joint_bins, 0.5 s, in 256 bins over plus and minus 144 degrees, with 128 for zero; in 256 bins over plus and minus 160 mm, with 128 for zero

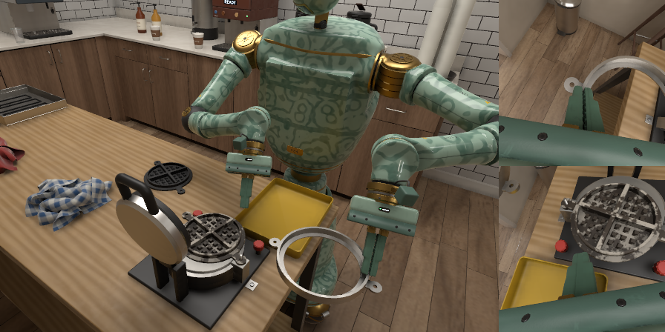R joints 59 14 -65 108 55 -104 -97, 522 31 111, 60 27 -76, 40 -92 -1, 0. L joints 86 62 -83 109 70 -80 -92, 597 344 157, 63 12 -77, 20 -98 0, 2. Torso joints 290. Base. Camera 1044 347 604, -73 -43 -53, -53 85 4

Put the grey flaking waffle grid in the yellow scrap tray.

129 123 129 121 126 121 138 38 128 128 128 128 128 128 128 0 128 128 128 128
